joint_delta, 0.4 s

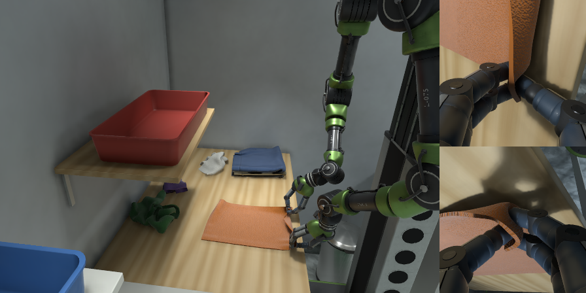R joints -82 -26 77 -60 -73 -24, 239 -97 35, 39 25 -89, -80 57 -19, 0, tips 0 -4 144, 12 4 147, -12 1 146. L joints -57 -29 84 2 -49 50, 239 93 34, 67 -14 -73, -74 0 -67, 0, tips 0 6 145, 12 -3 148, -12 -3 146. Torso joints 835. Base. Camera 390 936 806, 13 -89 -43, -99 -14 0

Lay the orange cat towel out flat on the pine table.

R500502497515507489500t500529480i500474484m500475484 L497501493514501495500t500469479i500527483m500524486 B500500500
